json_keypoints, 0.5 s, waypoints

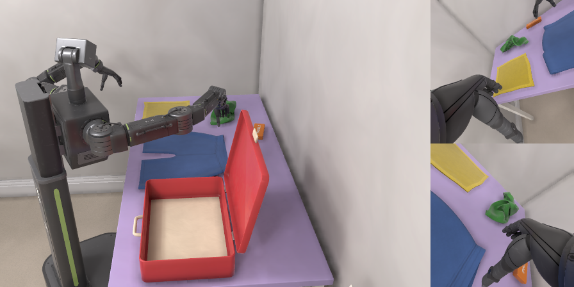R 698 -8 111, 7 -7 -100, 63 77 -1, 81, tips 13 -10 103, 18 89 104, 3 90 105, -11 90 102, -24 88 86. L 323 435 202, 0 0 -100, -100 0 0, 81, tips 13 10 103, 18 -89 104, 3 -90 105, -11 -90 102, -24 -88 86. Base. Camera -305 -1621 1097, 45 74 -51, 86 -52 0
{"right": {"points": [689.1, -0.4, 230.2, 665.9, -47.2, 111.1, 729.5, 30.7, 110.5], "thumb": [12.7, -10.4, 103.3], "index": [17.7, 89.0, 104.3], "middle": [3.3, 89.6, 105.3], "ring": [-10.5, 89.9, 102.2], "little": [-23.7, 87.9, 85.7]}, "left": {"points": [322.2, 435.5, 321.6, 272.2, 435.1, 201.4, 372.8, 435.0, 201.7], "thumb": [12.6, 10.4, 103.3], "index": [17.7, -89.0, 104.2], "middle": [3.4, -89.5, 105.2], "ring": [-10.5, -90.1, 102.1], "little": [-23.7, -87.9, 85.7]}, "base": [0.0, 0.0, 0.000]}

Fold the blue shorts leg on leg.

{"right": {"points": [691.8, -7.1, 232.4, 657.8, -44.5, 112.5, 726.0, 29.4, 112.3], "thumb": [12.5, -10.3, 103.3], "ring": [-10.6, 89.9, 102.2]}, "left": {"points": [366.5, 386.7, 256.6, 315.6, 379.9, 137.0, 404.2, 332.8, 144.3]}, "base": [0.1, 0.0, 0.000]}
